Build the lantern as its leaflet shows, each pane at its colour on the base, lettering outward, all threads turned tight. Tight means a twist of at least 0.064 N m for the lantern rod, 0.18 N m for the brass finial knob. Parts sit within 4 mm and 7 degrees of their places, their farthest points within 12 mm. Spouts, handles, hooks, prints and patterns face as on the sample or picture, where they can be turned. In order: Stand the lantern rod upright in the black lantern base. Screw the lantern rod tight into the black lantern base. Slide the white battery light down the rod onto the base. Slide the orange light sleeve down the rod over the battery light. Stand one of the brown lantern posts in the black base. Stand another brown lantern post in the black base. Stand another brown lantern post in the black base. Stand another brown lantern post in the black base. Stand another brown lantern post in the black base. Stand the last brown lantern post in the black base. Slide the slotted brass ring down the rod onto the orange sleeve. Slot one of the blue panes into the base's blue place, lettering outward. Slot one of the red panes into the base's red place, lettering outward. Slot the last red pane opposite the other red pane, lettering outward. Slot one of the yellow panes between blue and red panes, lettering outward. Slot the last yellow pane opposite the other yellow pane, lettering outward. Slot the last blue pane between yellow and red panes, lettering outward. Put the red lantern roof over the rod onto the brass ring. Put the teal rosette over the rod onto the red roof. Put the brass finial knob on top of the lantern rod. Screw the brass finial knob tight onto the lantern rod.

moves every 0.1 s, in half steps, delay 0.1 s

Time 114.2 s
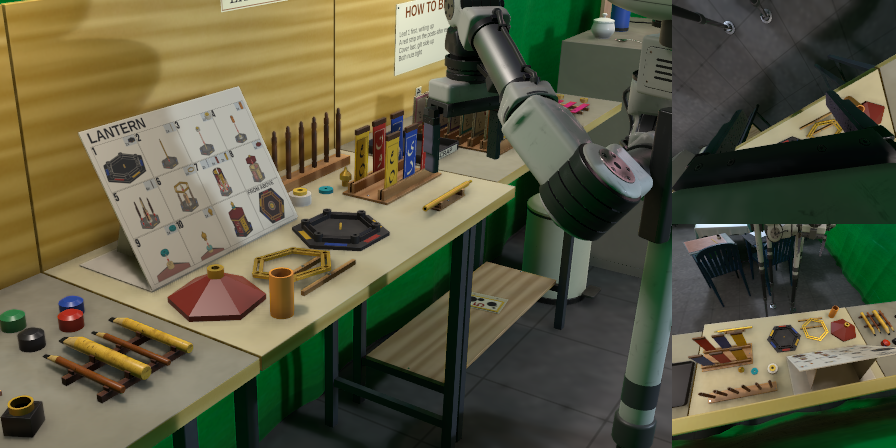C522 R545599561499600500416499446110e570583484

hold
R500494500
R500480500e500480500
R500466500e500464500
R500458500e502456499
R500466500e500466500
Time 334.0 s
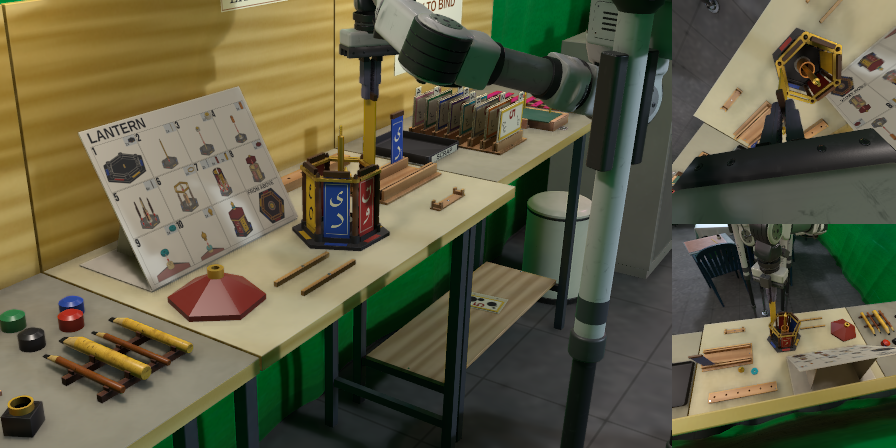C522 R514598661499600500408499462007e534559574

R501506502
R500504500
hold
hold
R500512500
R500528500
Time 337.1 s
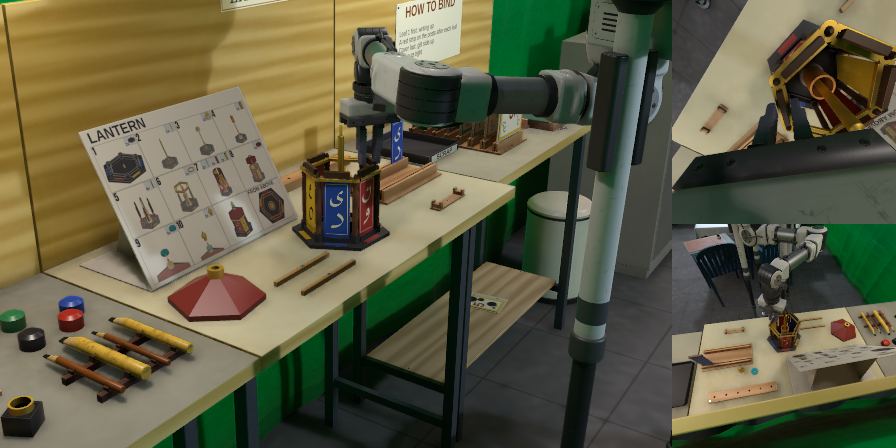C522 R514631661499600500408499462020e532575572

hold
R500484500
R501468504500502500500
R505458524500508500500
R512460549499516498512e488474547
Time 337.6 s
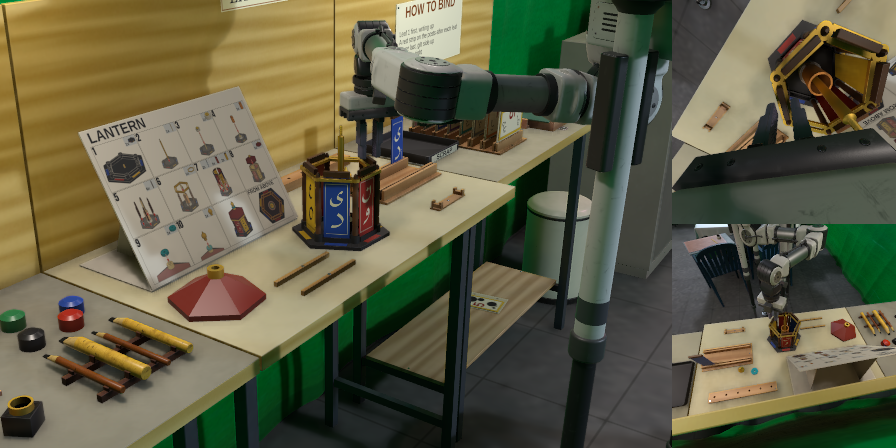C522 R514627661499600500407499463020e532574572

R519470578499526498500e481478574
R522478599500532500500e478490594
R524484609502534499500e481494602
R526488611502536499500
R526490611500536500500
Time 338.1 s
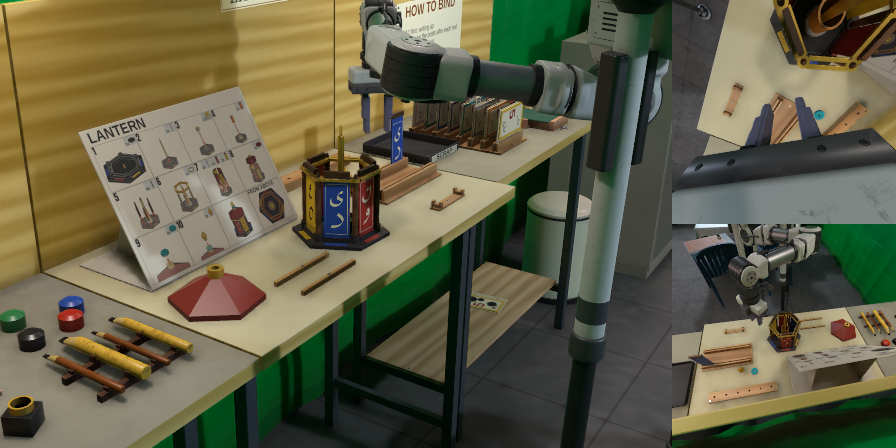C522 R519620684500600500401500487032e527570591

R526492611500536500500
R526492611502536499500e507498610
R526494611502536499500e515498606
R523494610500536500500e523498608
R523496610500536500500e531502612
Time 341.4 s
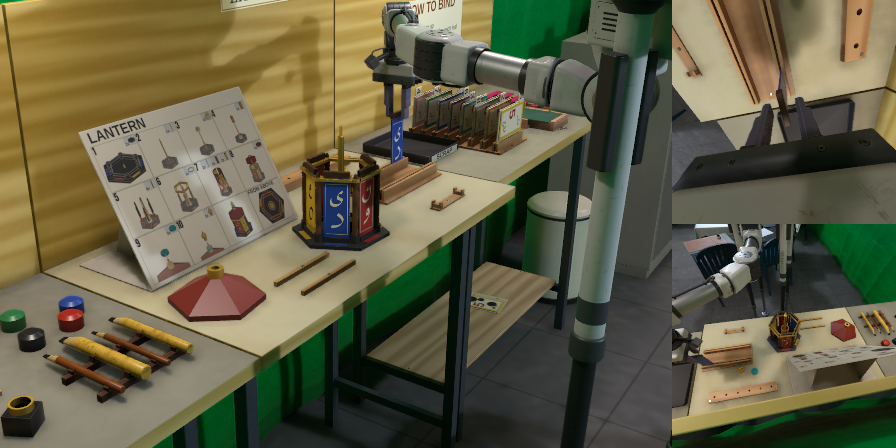C522 R535631751502600501418501558023e546579661

hold
hold
hold
hold
R500484500e502482499
R500468500
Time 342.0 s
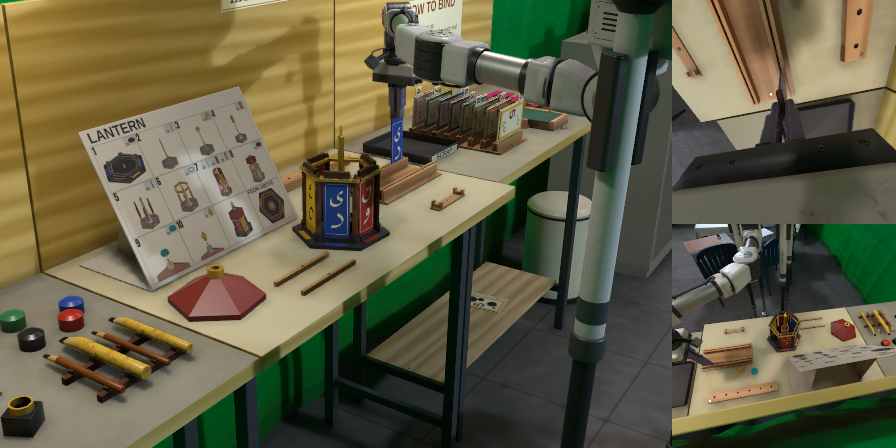C522 R535631751502600501418501558007e546578661

R499450498
R498444491500494500500
R486444465500476500500
R475446436500456500500
R466448415500442500500e449470418
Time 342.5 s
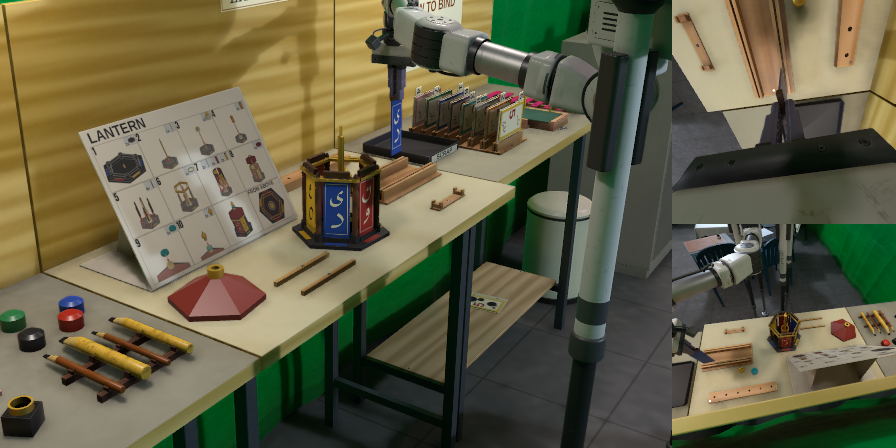C522 R533618746501600501412501548007e545572658

R463450408499436498500e454466412
R462454406499434498500e460468407
R464456405499434498500
R464456405500432500500
R462458403498432501500
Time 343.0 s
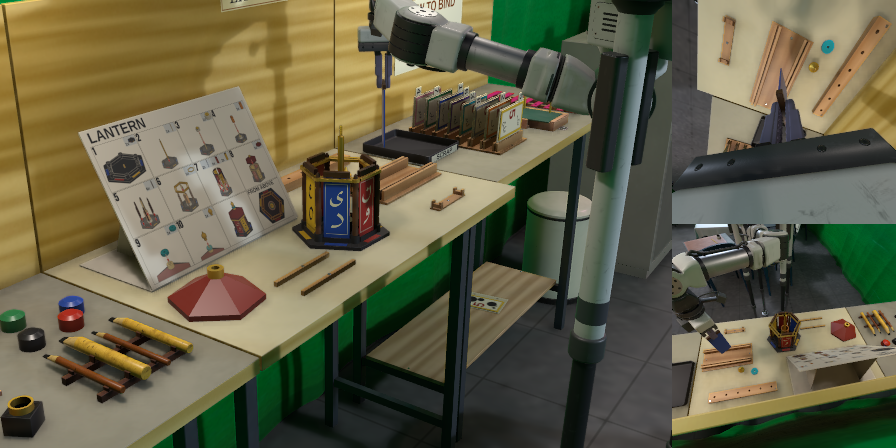C522 R523605720501600502401501486007e532564630

R461460402497432500500e486470408
R461462402499432498500e492468409
R461462402500430500500e497470410
R461466402500430500500e501474412
R461468402499430498500e506476415
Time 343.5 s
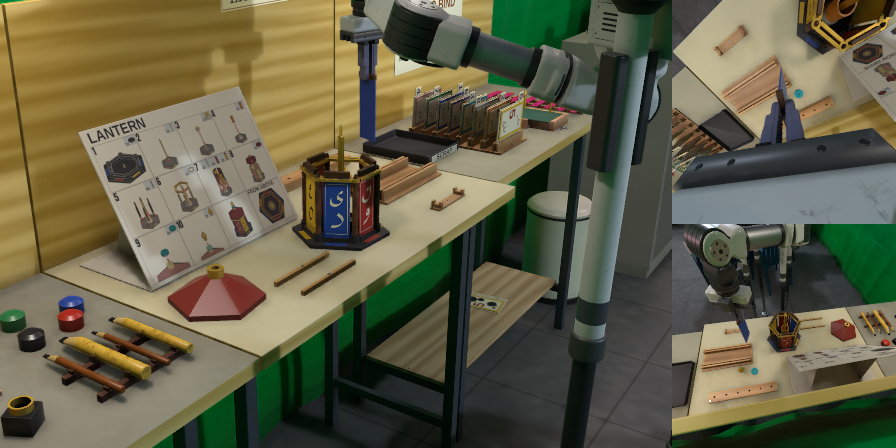C522 R514596697500600502424501435007e530558610

R461472402497432500500e512474419
R462480403497434500500
R466488411498438501500
R473498430500450500500
R481508452500466500500
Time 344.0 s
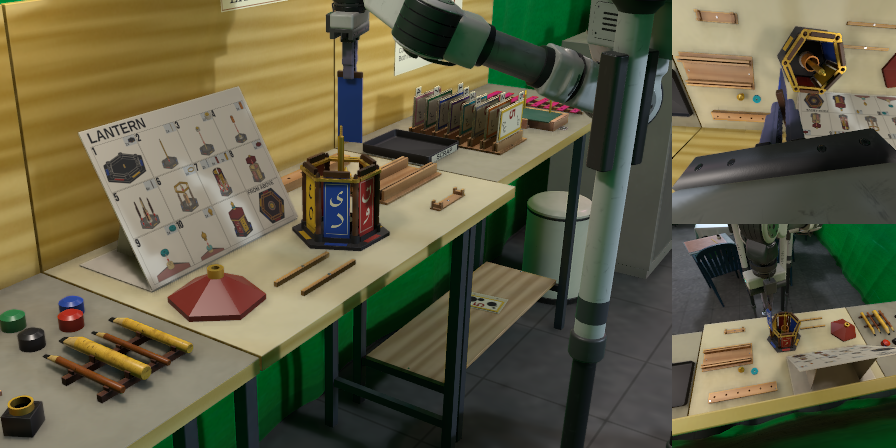C522 R504591672499600501473501404007e532552589

R487516472499480498500
R494518485500490500500e503500488
R498512494500496500500
hold
hold
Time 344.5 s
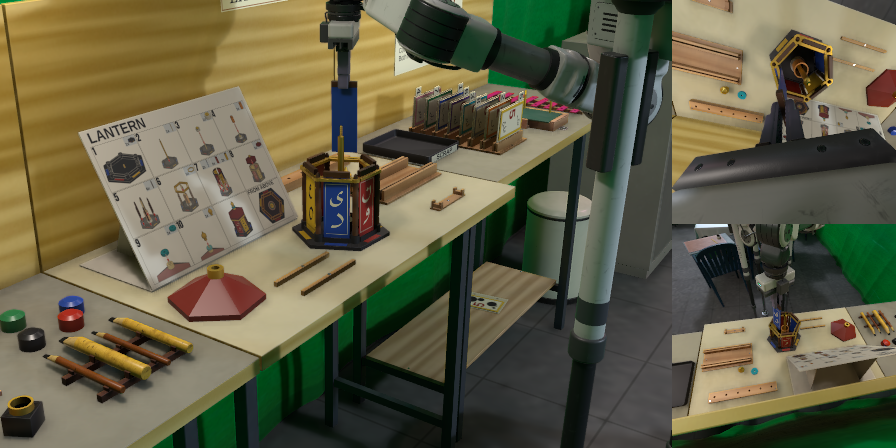C522 R502594667499600501486501401007e534553583

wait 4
R499502508
R499502516
R499504518
R499504516
R500506510
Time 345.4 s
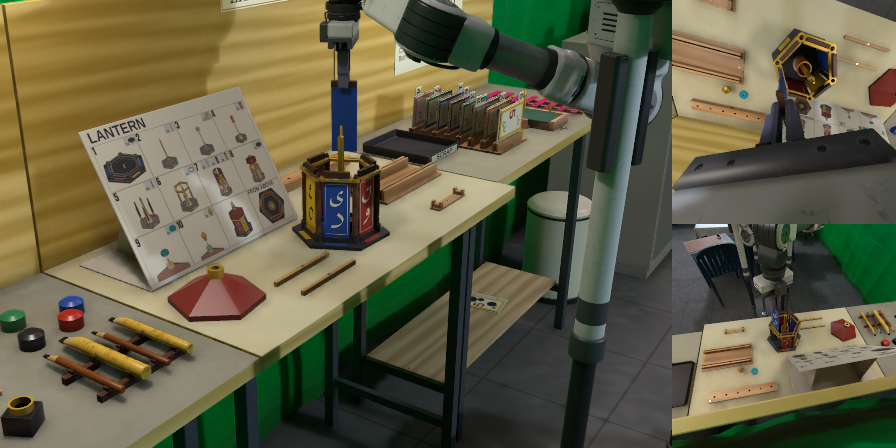C522 R502595669499600501486501401007e533553585

R500510503
R500514500500498500500
R500516500
R500514500
R500512500
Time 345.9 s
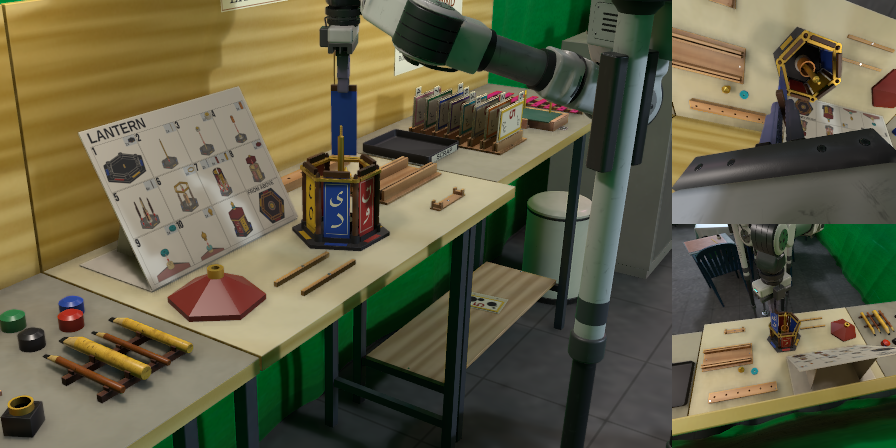C522 R501597670499600501487501401007e532555586

R500508500
hold
hold
hold
R502512499
R502528499
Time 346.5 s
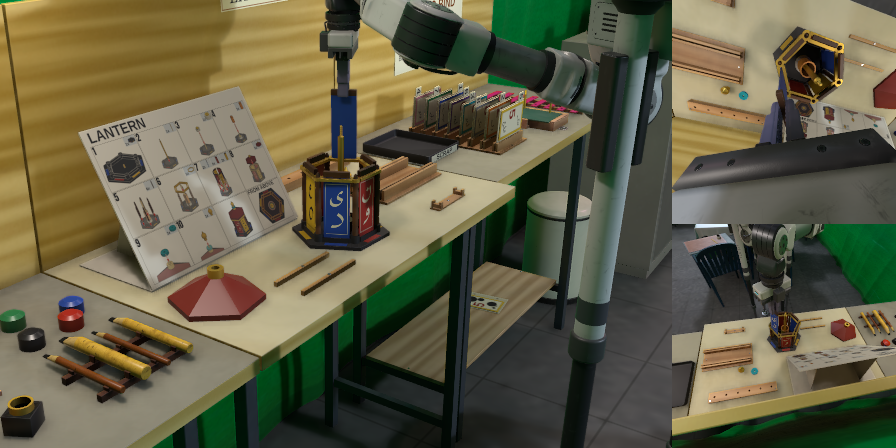C522 R501599670499600501487501401007e532555586

R499552498e495518494
R500570500e494526492
R500582500e491536494
R500582500e491538494
R500570500e494532495
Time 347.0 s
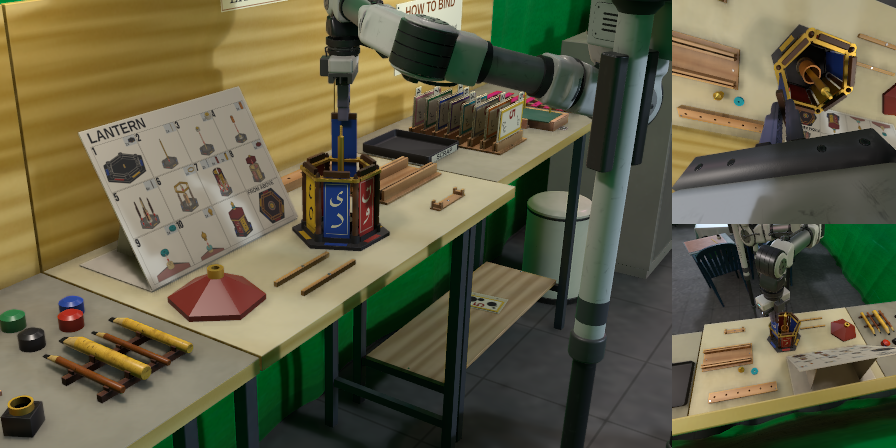C522 R501613670499600501487501401007e530562584

R502556499
R502538499
R500522500
R500514500
R500512500
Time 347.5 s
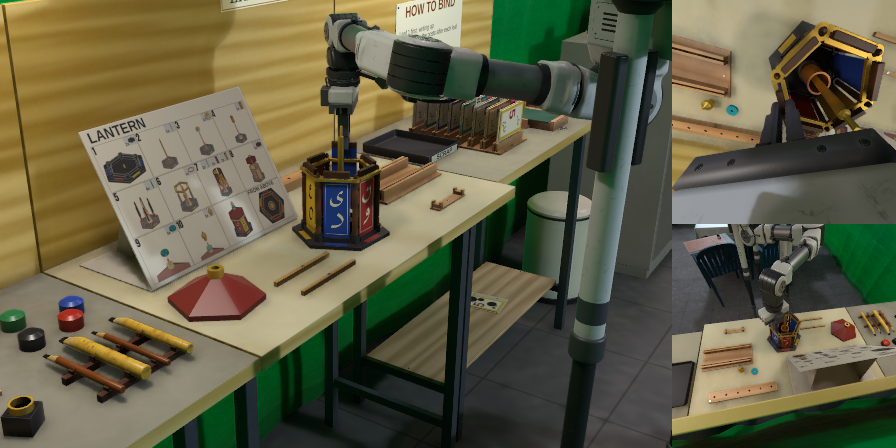C522 R501627670499600501487501401007e529568583

hold
hold
hold
R500506500
R500514500
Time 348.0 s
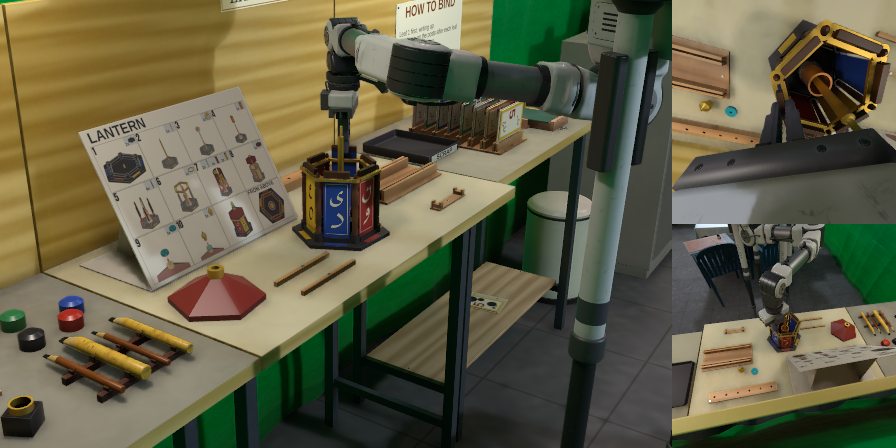C522 R501628670499600501487501401007e529569583

R500516500
R500514500500500500513
hold
hold
hold
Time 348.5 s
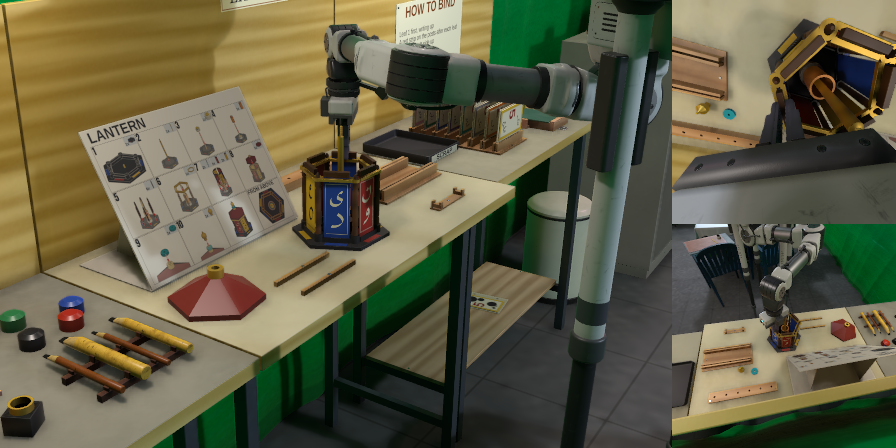C522 R501631670500600501487501401009e529571583

hold
hold
hold
hold
hold
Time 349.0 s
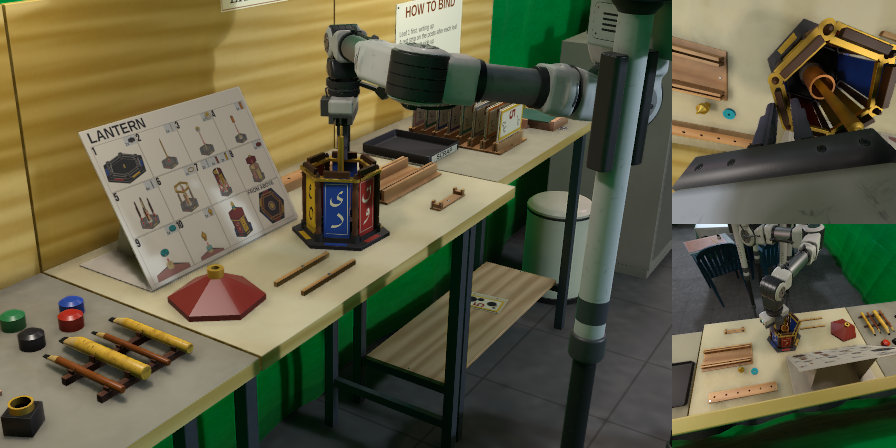C522 R501631670499600501487501401020e529571583

R500486500
R500468500e502478503
R499448498e506468501
R498432494500500500536e507464500
R493416488e511460494
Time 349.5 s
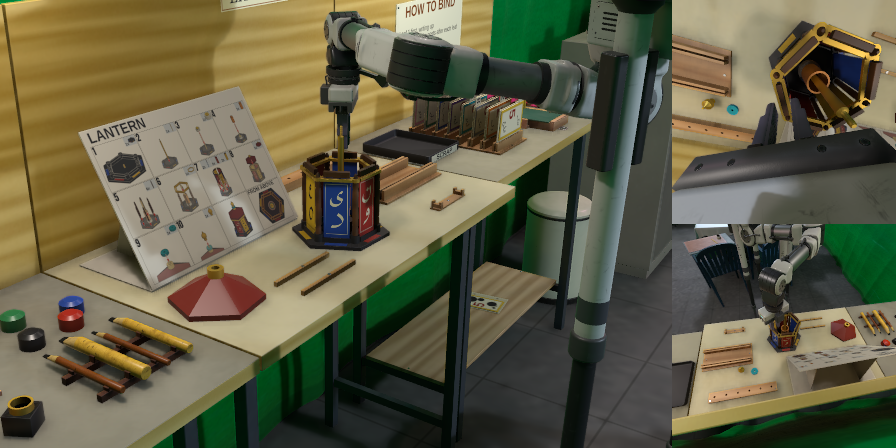C522 R501623670499600501487501401020e529567583

R487404480e512456493
R477406462500502500500e515460484
R466418445e516466475
R457440430
R450462420
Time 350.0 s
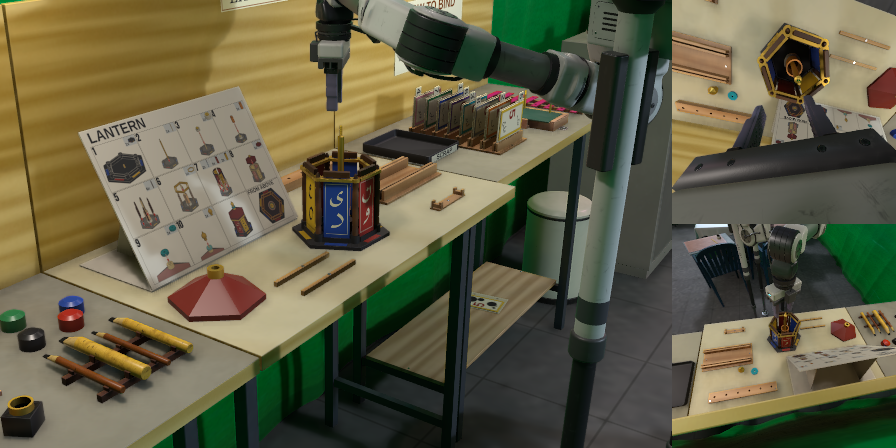C522 R496601661499600501486501401056e533557579

R444484412498502501500
R443500408e514502459
R444514409e514508459
R446522411500502500500e511514464
R447532412
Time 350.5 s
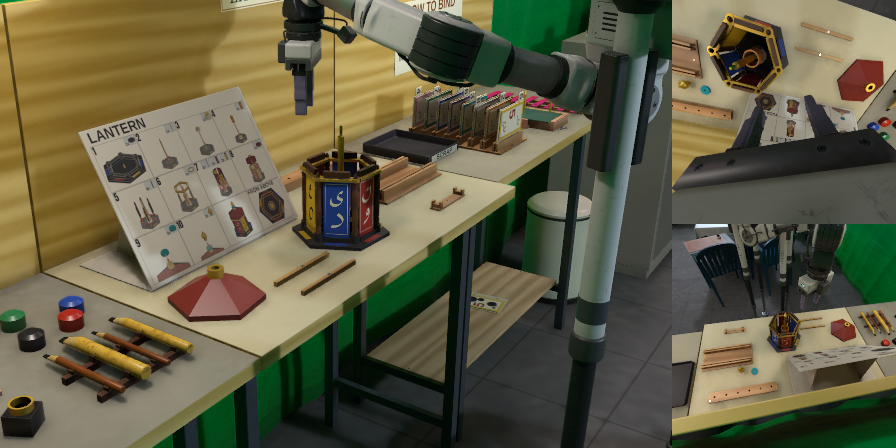C522 R481599638499600501485501401056e537557568

R447536412500502500500
R448540414498502501500
R448544417e504522479
R449548418e502522483
R449548418500502500500e500528487
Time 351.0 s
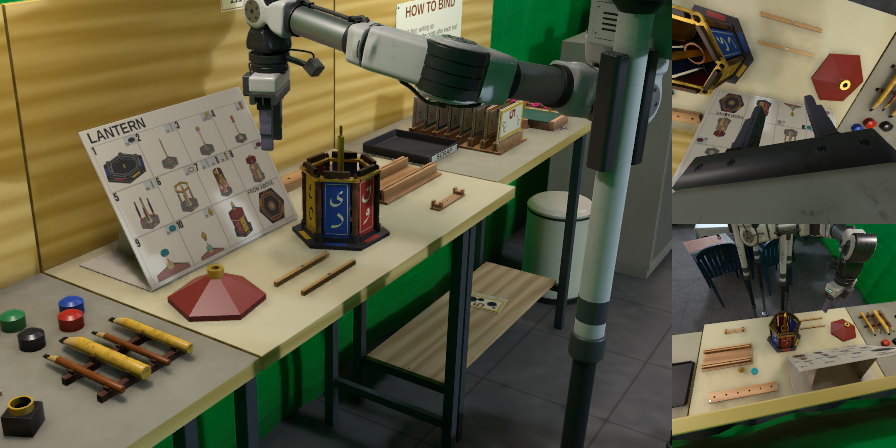C522 R467609615499600500483500401056e539564561

R450552420e498532491
R451554422498502501500e498526497
R452556423
R454558425
R457556430
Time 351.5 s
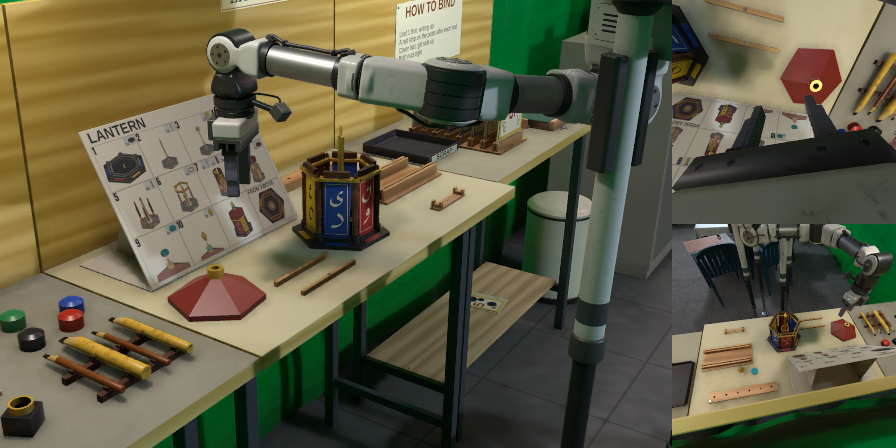C522 R454623595499600500482500402056e538572559

R463554440500502500500
R471542454
R480532467
R487524480
R490518487
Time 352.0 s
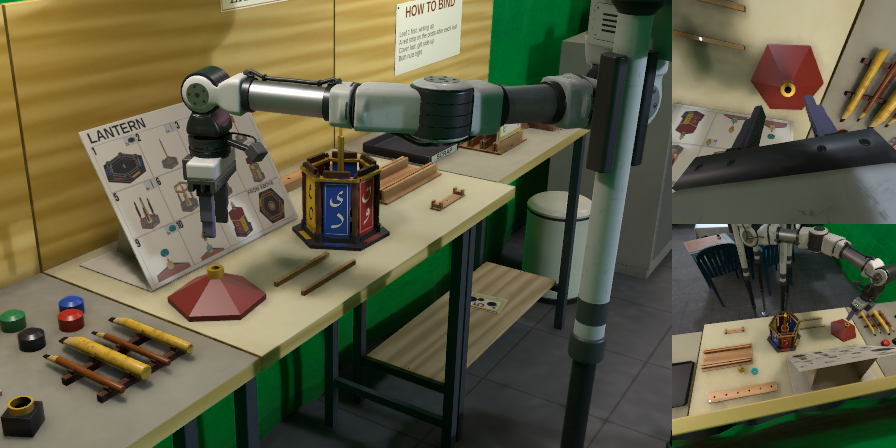C522 R446634582499600500481500402056e535579563

R495510494
hold
hold
hold
hold
R500512500
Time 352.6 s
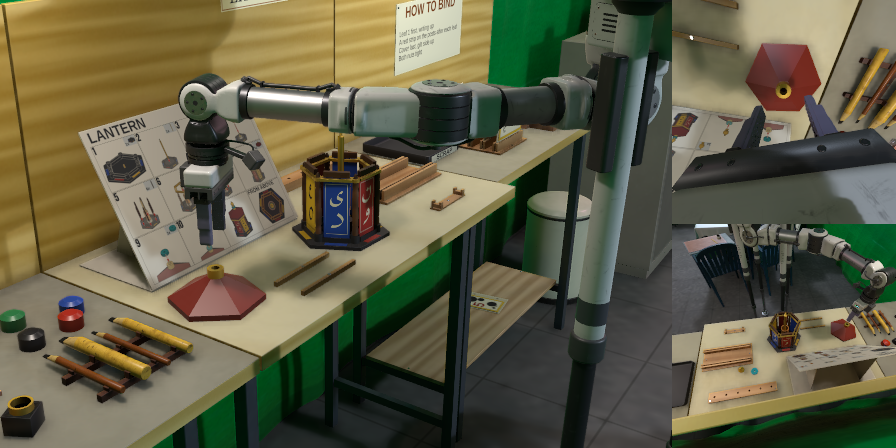C522 R445636581499600500481500402056e535581563

R500524500e503508498
R500542500e503516498
R500550500500502503500e502520493
R501554502e499524496
R500546500
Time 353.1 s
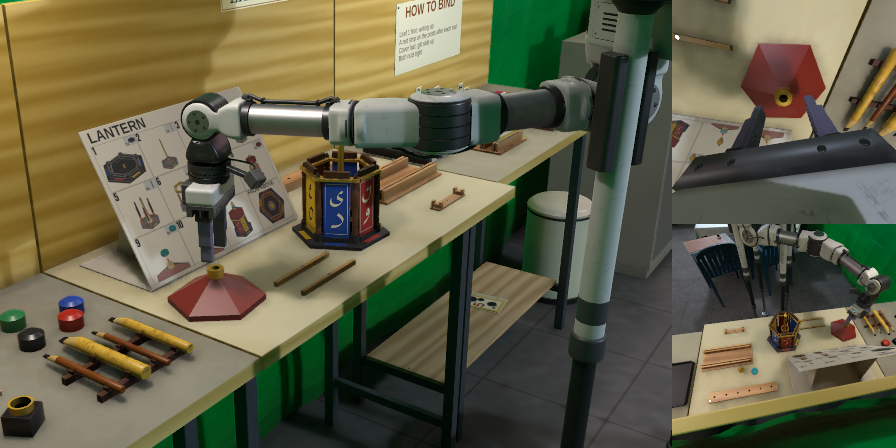C522 R445645581498600500480499402056e535584563

R500538500
R500530500
R500520500
R500516500
R500508500
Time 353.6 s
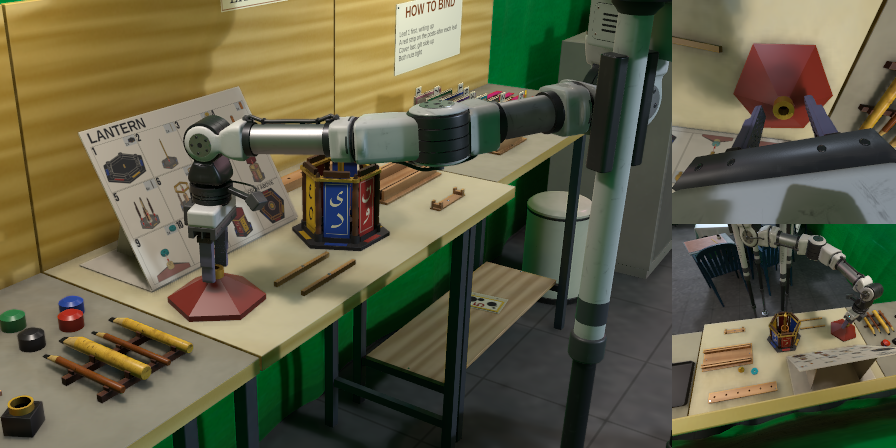C522 R445653581498600500480499402056e535589563

hold
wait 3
R500500500500500500460
R500500500500500500460
R500500500500500500460
hold
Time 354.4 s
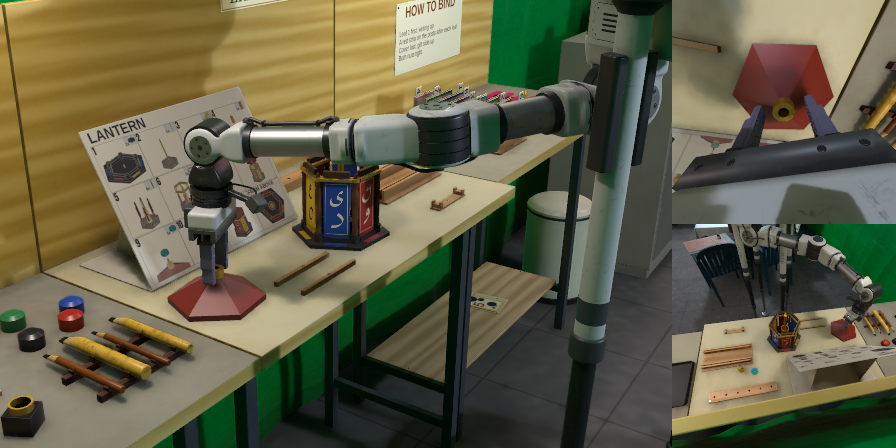C522 R445654581498600500480499402056e535589563

R500500500500500500460
R500500500500500500471
hold
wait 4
R500484500
R501466502
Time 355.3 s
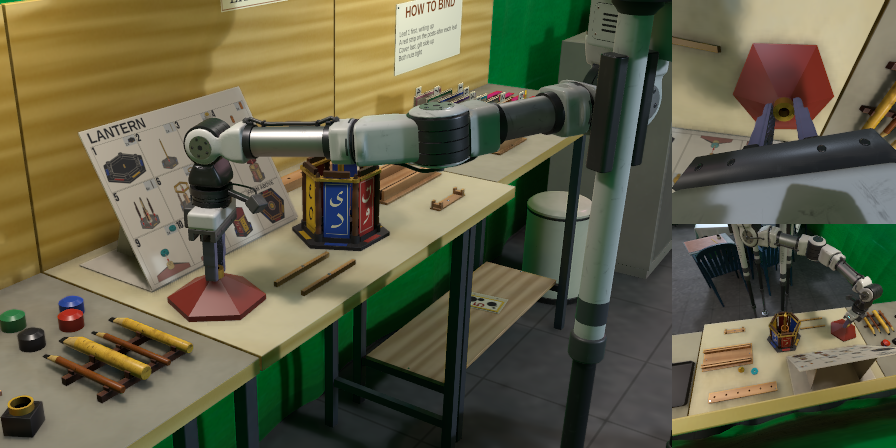C522 R445654581498600500480500402026e535589563

R508442511
R518426524500502500500
R528416541500504500500e510450480
R538416554502504499500e514446479
R544418562502504499500
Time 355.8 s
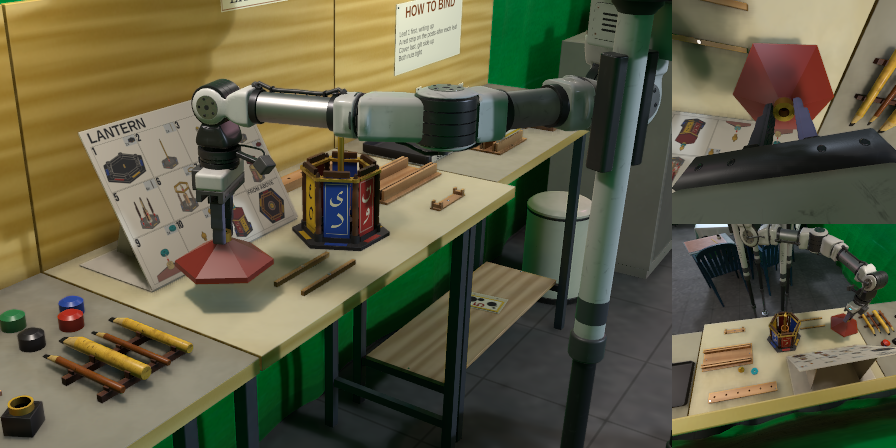C522 R450637587497600500478499402026e537582559

R546422565500506500500
R549424568500506500500
R550428570500506500500
R550430570502506499500e505458504
R552432573502506499500
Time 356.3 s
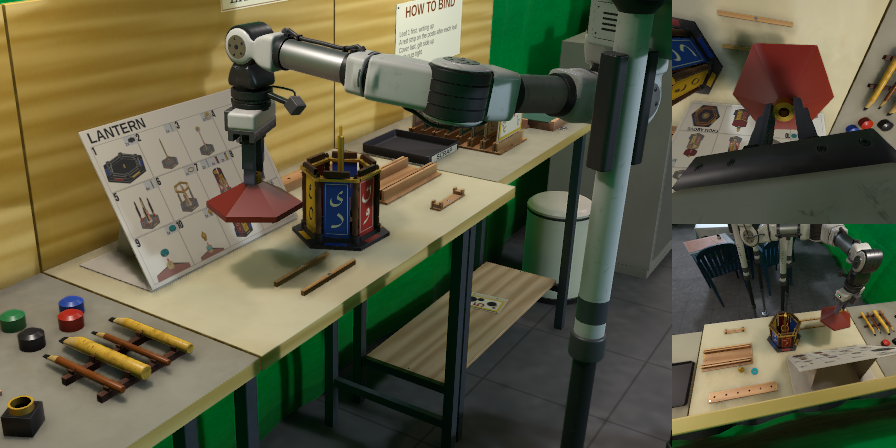C522 R463618604497600500474499404026e540571556

R552432573499506498500
R554434575500506500500
R555438576500506500500e499466518
R555442576502506499500e498462524
R554442579502506499500e494464529
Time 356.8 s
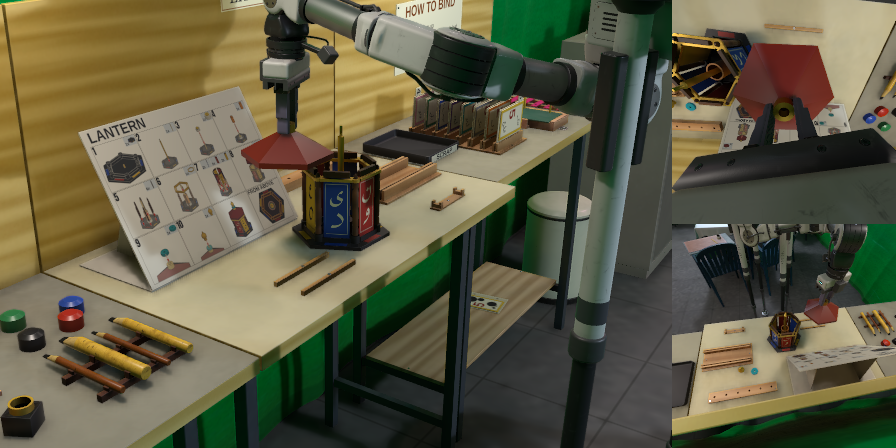C522 R477601624498600500468499405026e540561559

R556446581500506500500e494468532
R558452584500506500500e492470536
R560462583500506500500e492474539
R558476581500506500500e490482537
R554494575500506500500e489490536
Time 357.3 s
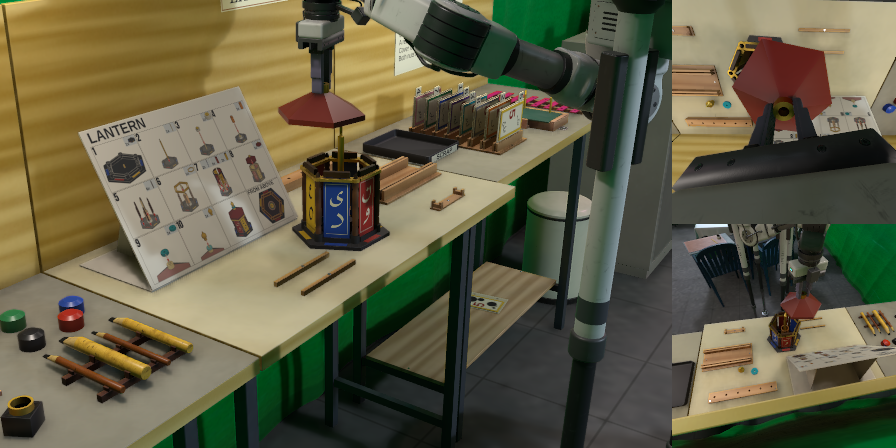C522 R492590645498600500463499407025e539553568

R539516556e489500526
R522530533502504499500e491510512
R510530513
R504524505
hold
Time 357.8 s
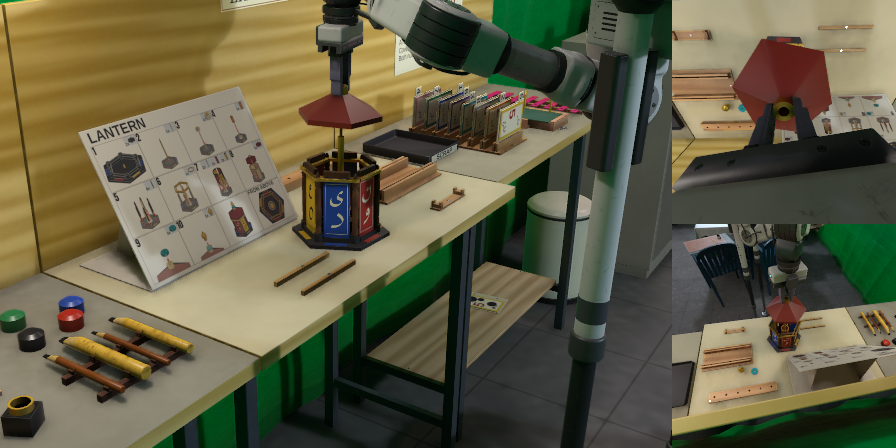C522 R500595655498600501460500408025e536553573

R500504500
hold
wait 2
R502512499499492498500
R502526499499484498500
R500538500499478498500
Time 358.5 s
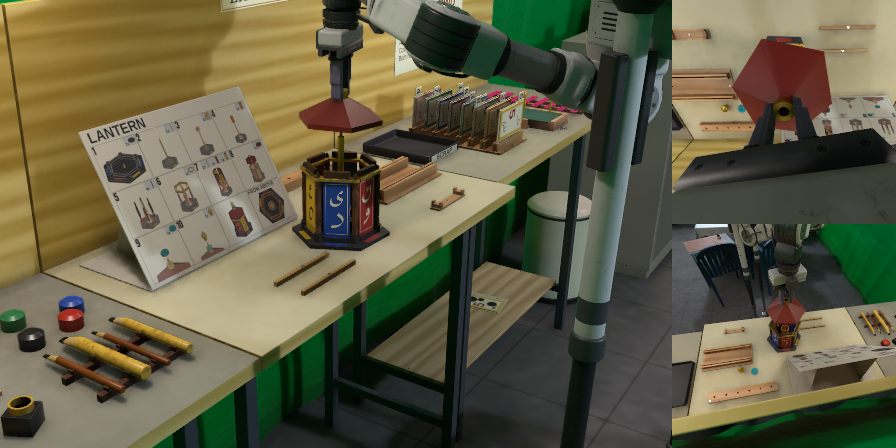C522 R500597655498600500462500407025e536554573

R500540500500478497500
R500536500e498512497
R499532498e499508496
R500532500
R502534499
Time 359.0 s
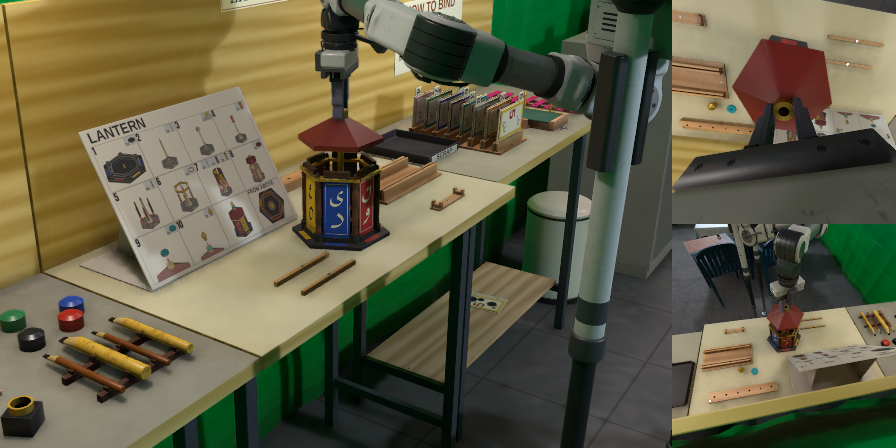C522 R500606655500600500475500403025e535558572

R500530500
R500522500
hold
hold
R500498500
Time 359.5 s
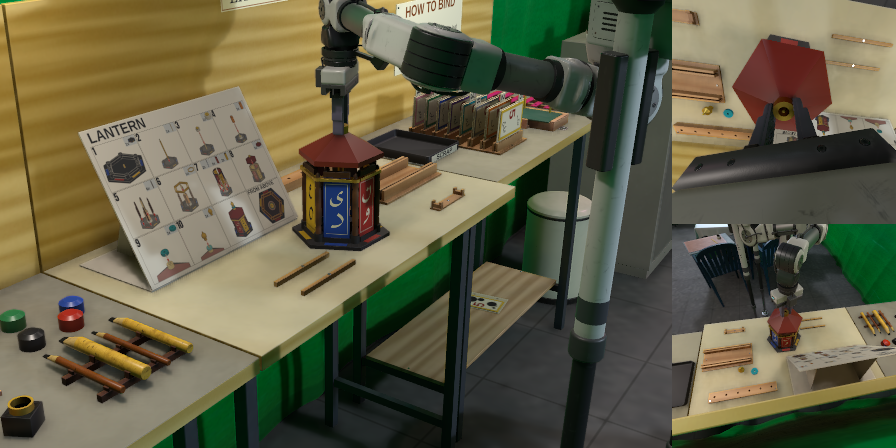C522 R500613655500600500475500403025e534562571

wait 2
R500502500
R500506500
R500508500
R500508500
R500508500
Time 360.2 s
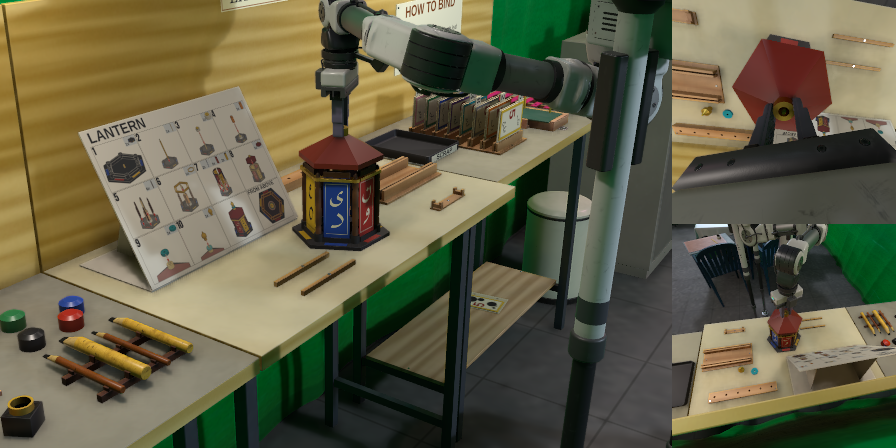C522 R500615655500600500475500403025e534562571

R500508500500498500500
hold
hold
hold
R500502500
R500506500
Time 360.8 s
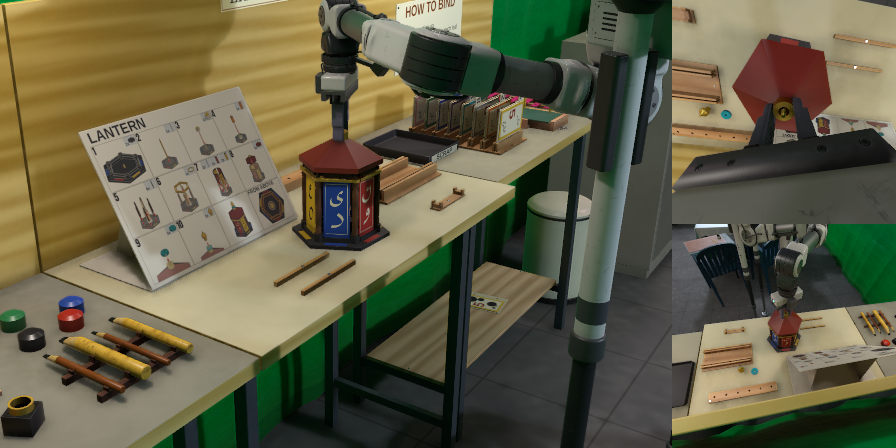C522 R500616655500600500476500403025e534563571

R502508499
R502508499500500500518
hold
hold
hold
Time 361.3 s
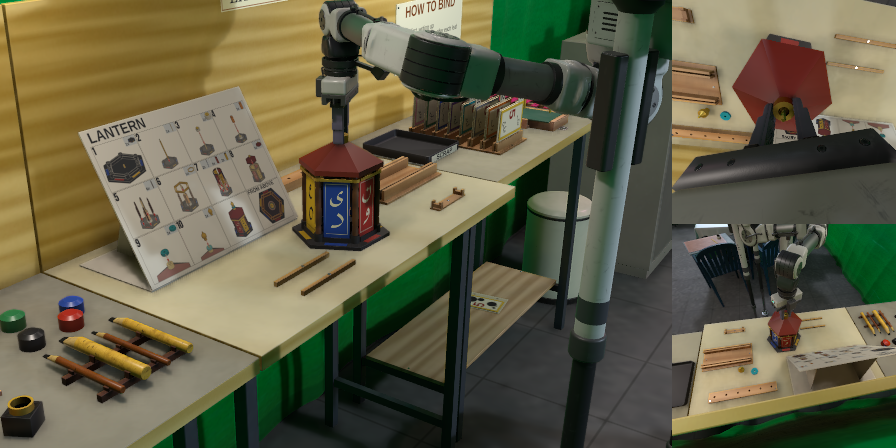C522 R500618655500600500476500403025e534564571

hold
hold
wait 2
R500484500
R500466500e504478505
R500450500e505472506
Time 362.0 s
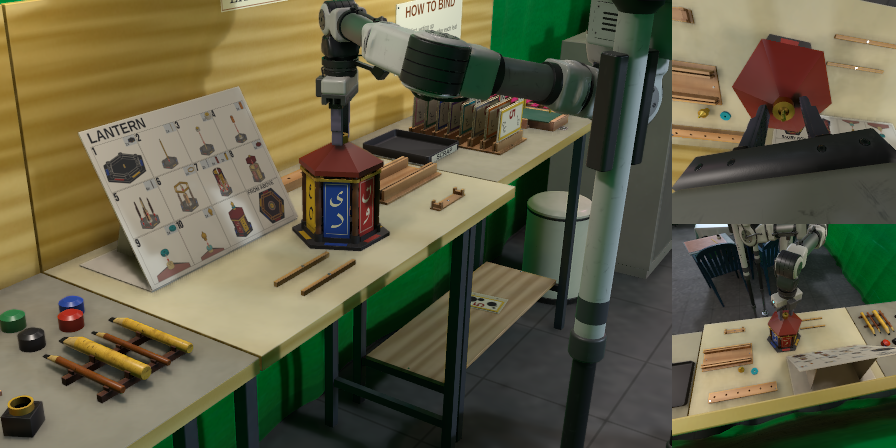C522 R500616655500600500476500403043e534562571

R496448505500500500514e504472512
R476468525e492486533
R456496548e480498560
R444524569
R443542580
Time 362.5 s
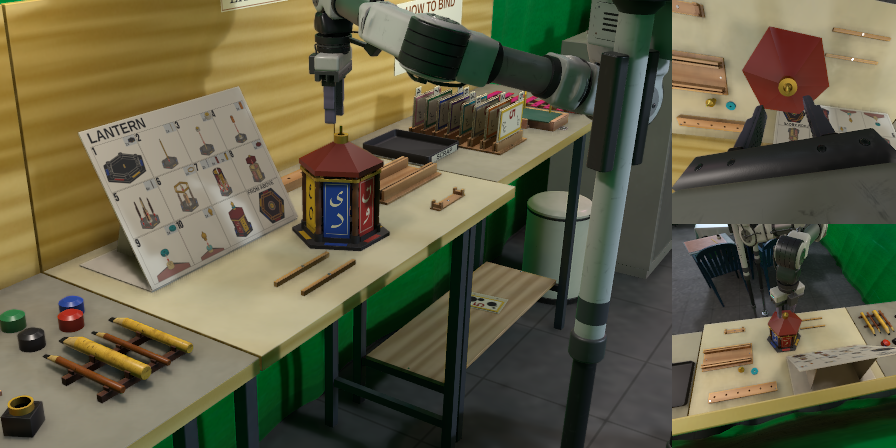C522 R495608660500600500476500403057e533559578

R450552587500498503500
R460558590e480532600
R474562595e487532600
R485564596e493536598
R498566594501498502500e499540588
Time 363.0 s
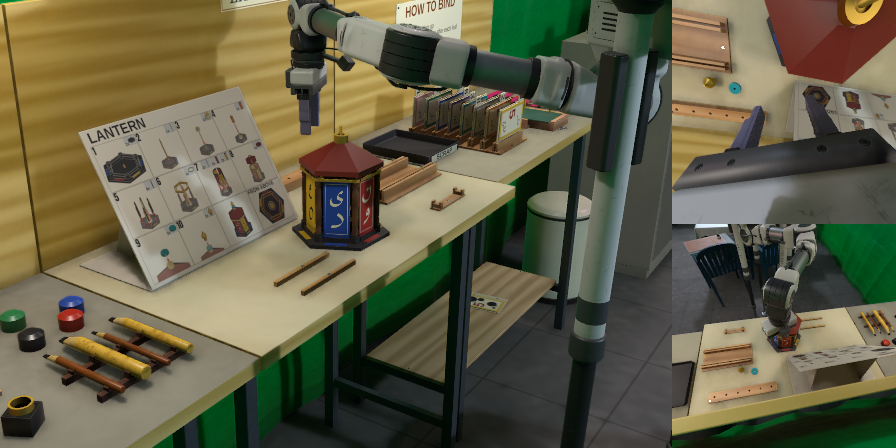C522 R484622685500600500477500403057e527569608

R508568591e503538588
R520570590e508538581
R526570585e512540573
R528566571e513536560
R525562556501498502500
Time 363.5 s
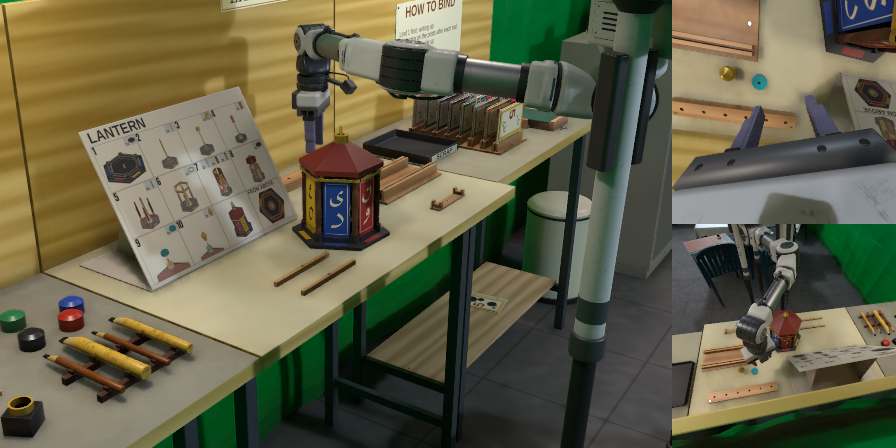C522 R487638706500600500478501403057e528577626

R519548538
R514536525501500502500
R507528512
R505522506
R502514503
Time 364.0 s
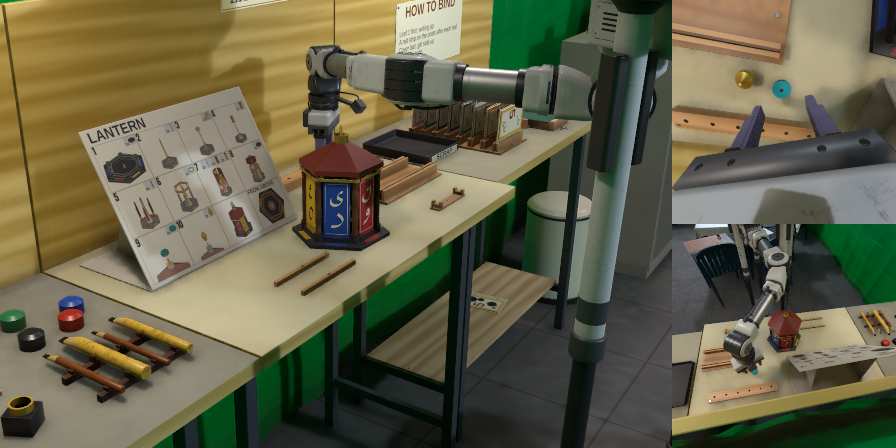C522 R491650716499600501478501402057e530584634

hold
hold
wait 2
R500512500
R502528499
R503544500
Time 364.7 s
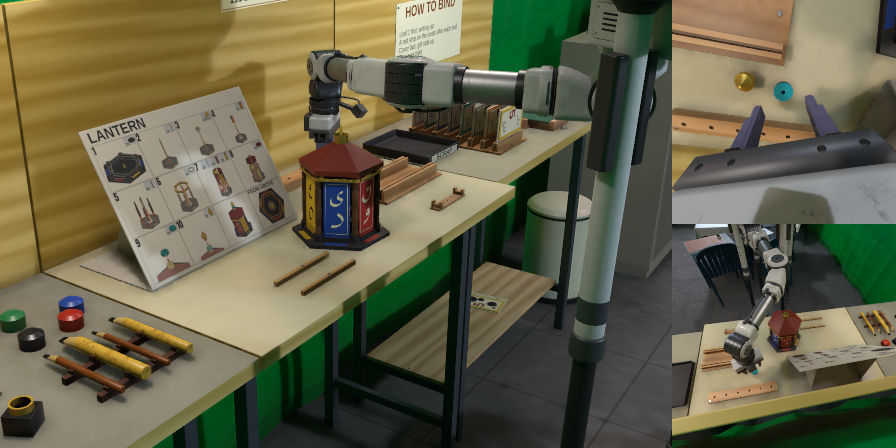C522 R491652716499600501478501402057e531586634

R501550502e503520508
R501546502
R500534500
R500524500
R500516500
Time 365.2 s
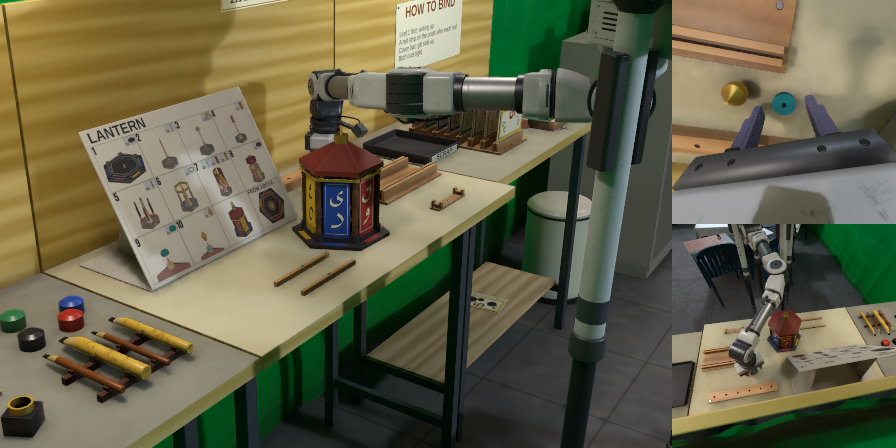C522 R492663716499600501478501402057e531591635

hold
R500502500
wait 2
R500500500500500500460
R500500500500500500460
R500500500500500500460
hold
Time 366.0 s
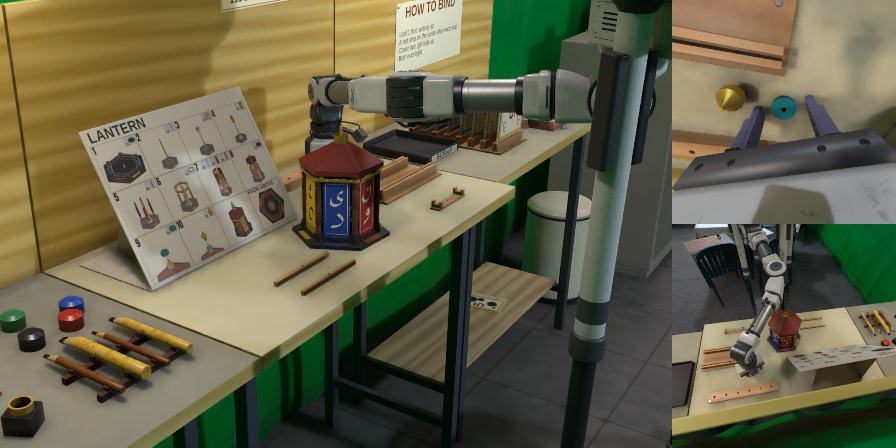C522 R492666716499600501478501402057e531592635

R500500500500500500460
R500500500500500500465
hold
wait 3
R500486500
R502468499
